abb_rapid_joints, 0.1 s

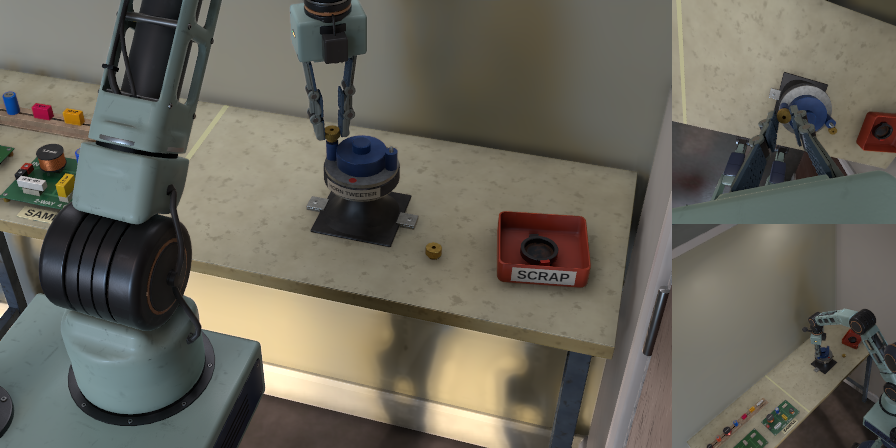R joints 4 35 0 91 0 53 -33, 568 -32 163, 0 0 -100, 50 -87 0, 23. Torso joints 376. Base. Camera -527 -402 944, 72 24 -64, 30 -95 -2
MoveAbsJ [3.9,35.4,0.5,91.3,-0.1,53.1,-33.4], vmax, fine, tool0;
g_MoveTo 22.8;
Set_torso [376.2];
Set_base [0.0,0.0,0.0];

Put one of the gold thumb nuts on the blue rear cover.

MoveAbsJ [-1.1,35.4,-6.5,91.9,4.8,52.7,-7.1], vmax, fine, tool0;
g_MoveTo 13.2;
Set_base [-0.1,0.0,0.0];
